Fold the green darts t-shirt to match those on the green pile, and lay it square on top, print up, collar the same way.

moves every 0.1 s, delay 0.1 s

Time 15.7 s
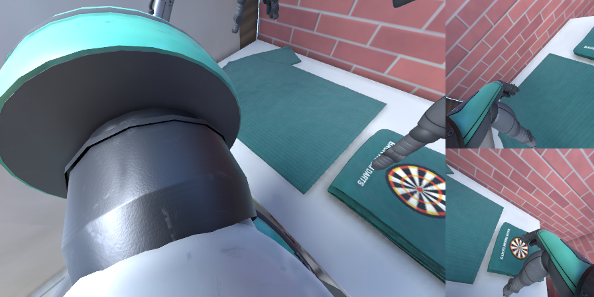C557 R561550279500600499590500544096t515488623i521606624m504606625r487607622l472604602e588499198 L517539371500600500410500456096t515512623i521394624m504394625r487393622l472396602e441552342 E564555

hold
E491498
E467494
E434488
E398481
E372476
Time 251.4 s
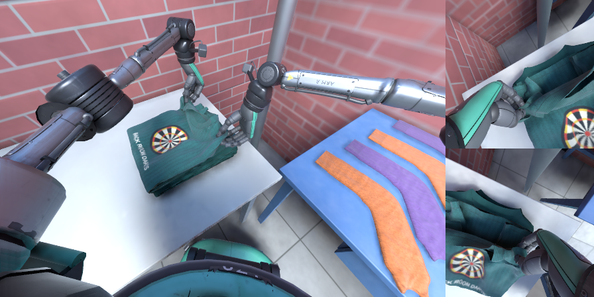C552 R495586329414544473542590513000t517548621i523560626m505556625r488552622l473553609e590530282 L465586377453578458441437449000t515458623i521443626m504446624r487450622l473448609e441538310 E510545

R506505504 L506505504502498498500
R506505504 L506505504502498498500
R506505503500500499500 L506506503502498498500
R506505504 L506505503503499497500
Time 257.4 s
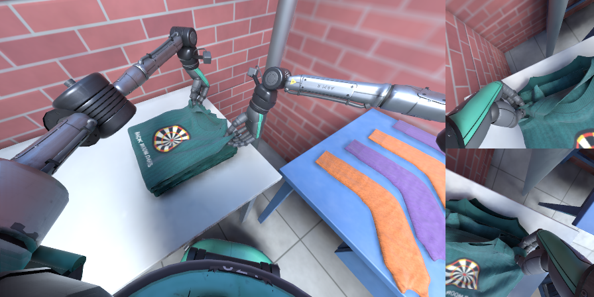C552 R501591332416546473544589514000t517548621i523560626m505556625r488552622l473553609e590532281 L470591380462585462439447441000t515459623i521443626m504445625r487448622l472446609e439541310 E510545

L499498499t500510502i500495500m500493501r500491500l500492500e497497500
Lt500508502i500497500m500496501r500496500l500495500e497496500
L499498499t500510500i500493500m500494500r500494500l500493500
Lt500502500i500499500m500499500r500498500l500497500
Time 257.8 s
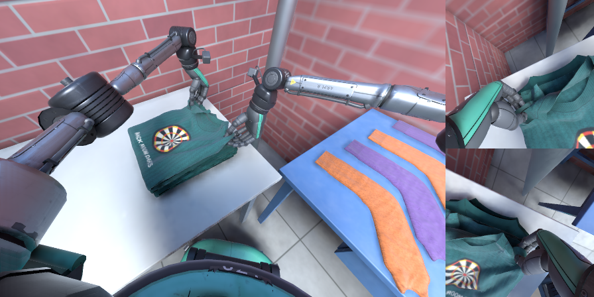C552 R501591333416546473544589514000t517548621i523560626m505556625r488552622l473553609e590532281 L470591380462585463439447441014t515468625i521439625m504439625r487439622l473438609e438540310 E510545

L499499498t500505500i500495500m500495500r500494500l500493500
L499499499t500502500i500498500m500498500r500497500l500496500
L499499499t500504500i500496500m500496500r500495500l500495500
hold
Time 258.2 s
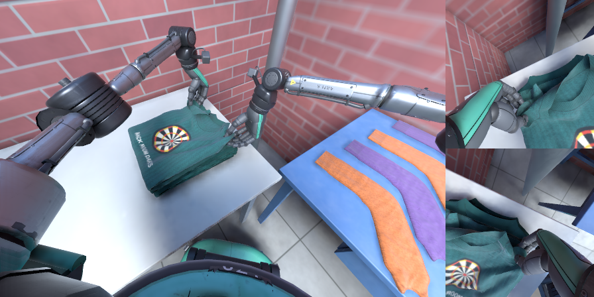C552 R501591333416546473544589514000t517548621i523560626m505556625r488552622l473553609e590532281 L470590380462585462439447441022t515472624i521435625m504435625r487434622l472432609e438540310 E510545

Li500498500m500498500
Li500498500m500498500l500499500
L500497499501500499500t500501500r500499500l500499500
L500495499502500498500
L499494498503500497500
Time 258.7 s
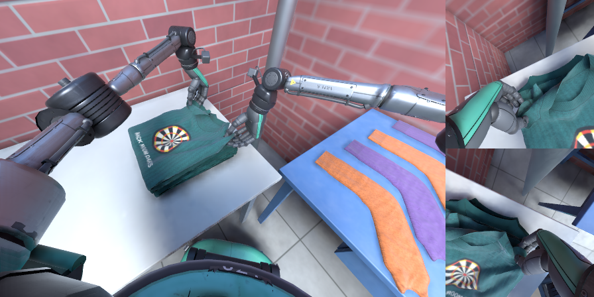C552 R501591333416546473544589514000t517548621i523560626m505556625r488552622l473553609e590532281 L470590380463585463439448441027t515474625i521432625m504432625r487431622l472430609e436541309 E510545

L500493498504500496500
L500492498504500496500
L500491498504500496500
L500491498504500496500
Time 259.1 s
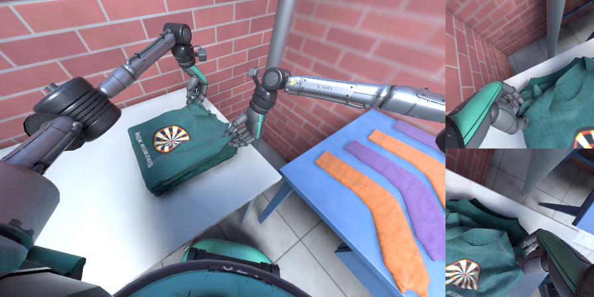C552 R501591333416546473544589514000t517548621i523560626m505556625r488552622l473553609e590532281 L470587379467589468436454438027t515474624i521432625m504432625r487431622l472430609e430542308 E510545

L499491498505500495500
L499491497504500495500
L499491497504500496500
L500492498503500497500
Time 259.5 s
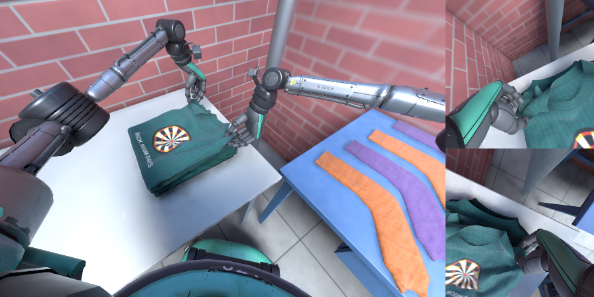C552 R501591333416546473544589514000t517548621i523560626m505556625r488552622l473553609e590532281 L470584379473592473434462436027t515474624i521432625m504432625r487431622l472430609e424544306 E510545

L500495499503500498500
hold
hold
hold
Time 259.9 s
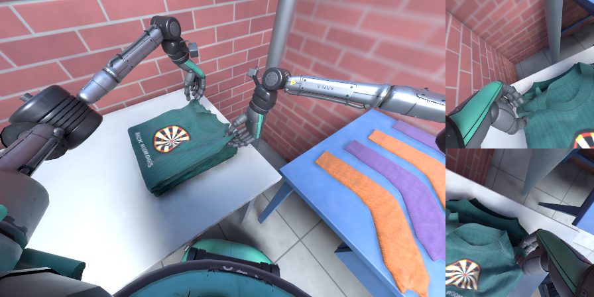C552 R501591333416546473544589514000t517548621i523560626m505556625r488552622l473553609e590532281 L470582378475594477433466435027t515474624i521432625m504432625r487431622l472430609e422544305 E510545

hold
L500499499500500499500
hold
hold
hold
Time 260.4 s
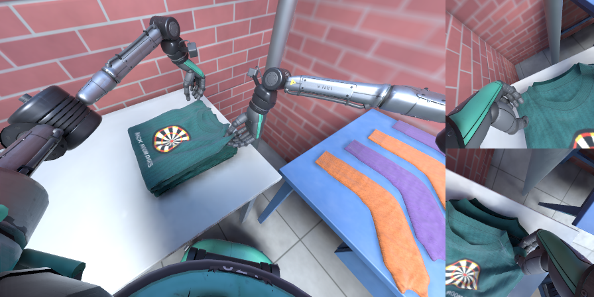C552 R501591333416546473544589514000t517548621i523560626m505556625r488552622l473553609e590532281 L470582378476594476432466435027t515474624i521432625m504432625r487431622l472430609e421544305 E510545

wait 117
R500499500
R499498499t503526485i497477491m500491496r500501500l500502500
R499497499t500507497i497489496m499497499r500505500l499506500
R499496499t499491503i500497499m499502501r500507500l500506500
R499497500t498483503i503502499m500507501r500509500l500506500
R498497499t497486503i502498499m500503500r500503500
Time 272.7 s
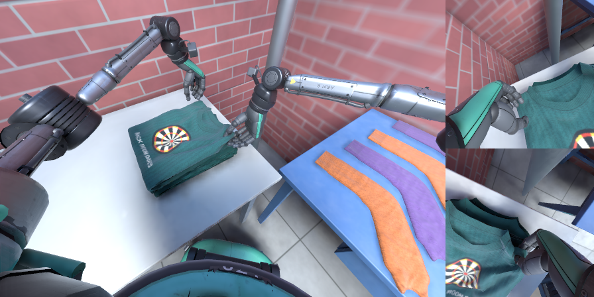C552 R500590332416546473544589514001t517543623i520560626m504558625r488557622l472559609e590532281 L470582378476594476432466435027t515474624i521432625m504432625r487431622l472430609e421544305 E510545

R498497499t498487501i501505500m500506500r500506500l500507500
Rt500497500i500502500m500502500r500503500l500504500
R499497499t500495500i500507500m500506500r500507500l500507500
R499497499t500499500i500502500m500502500r500502500l500503500
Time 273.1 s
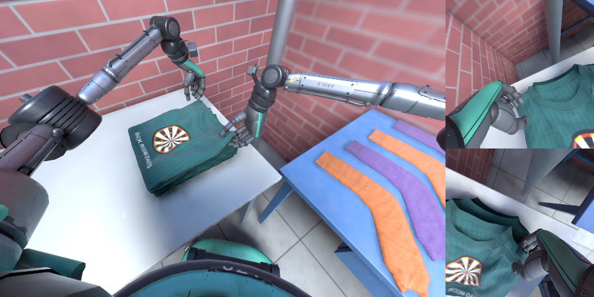C552 R500589332416546473544589514019t515529624i521563625m504563625r488563622l472565609e590531282 L470582378476594476432466435027t515474624i521432625m504432625r487431622l472430609e421544305 E510545

Rt500496500i500505500m500504500r500505500l500505500
Rr500503500
hold
Rm500501500
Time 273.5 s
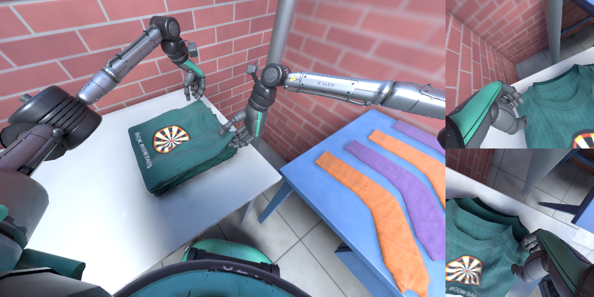C552 R500589332416546473544589514028t515526624i521568625m504568625r488569622l472571609e590531282 L470582378476594476432466435027t515474624i521432625m504432625r487431622l472430609e421544305 E510545

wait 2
R501499501501501498500
R503499501501501497500
R504499501501500496500
R505500501501500495500
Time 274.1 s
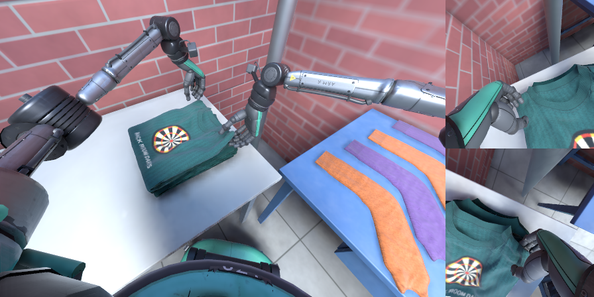C552 R500588332417549474546587515028t515525624i521569625m504568625r488569622l472571609e590530282 L470582378476594476432466435027t515474624i521432625m504432625r487431622l472430609e421544305 E510545

R506499502502500495500
R506498502502500495500
R507499502502500494500
R507499502502500494500
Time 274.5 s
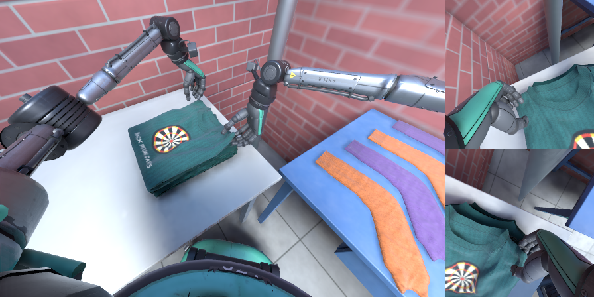C552 R503588333420555475552584517028t515525624i521569625m504568625r488569622l472571609e589528282 L470582378476594476432466435027t515474624i521432625m504432625r487431622l472430609e421544305 E510545

R508499502502500494500
R509499502502500493500
R510500502502500493500
R509499502502500493500
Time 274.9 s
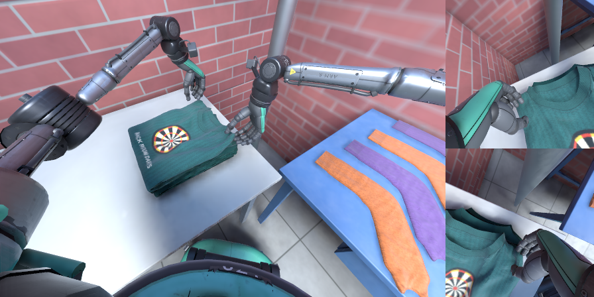C552 R506589334426563477560578519028t515525624i521569625m504568625r488569622l472571609e589525282 L470582378476594476432466435027t515474624i521432625m504432625r487431622l472430609e421544305 E510545

R510499502502500493500
R510498502502499492500
R511497502503499492500
R511496501503499492500e499488499
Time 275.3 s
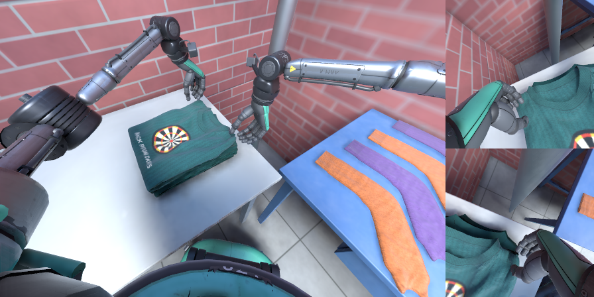C552 R511589335432571478567571521028t515525624i521569625m504568625r488569622l472571609e588522282 L470582378476594476432466435027t515474624i521432625m504432625r487431622l472430609e421544305 E510545

R511495499502499493500e499487499
R510492498502498494500e501489498
R509490497502497495500
R509489496502497495500
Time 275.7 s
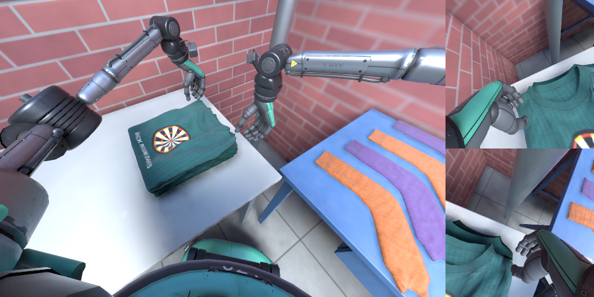C552 R516586335441578480573563526028t515525624i521569625m504568625r488569622l472571609e589517281 L470582378476594476432466435027t515474624i521432625m504432625r487431622l472430609e421544305 E510545

R508487495502498495500 L500499500
R507486494501498495500
R504484492501497496500
R503483491501496497500
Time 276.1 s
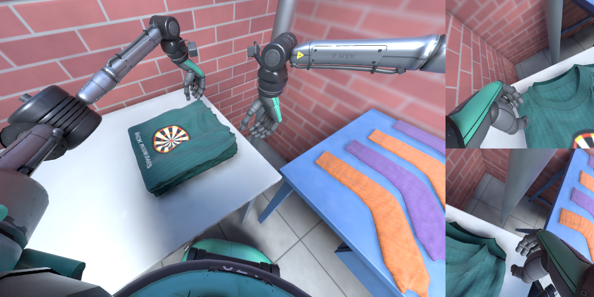C552 R519582333446582480576558529028t515525624i521569625m504568625r488569622l472571609e590514280 L470582378476594476432466435027t515474624i521432625m504432625r487431622l472430609e421544305 E510545

R502483490501496498500
R501483490501496498500
R500484490500497498500
R499484490500497498500
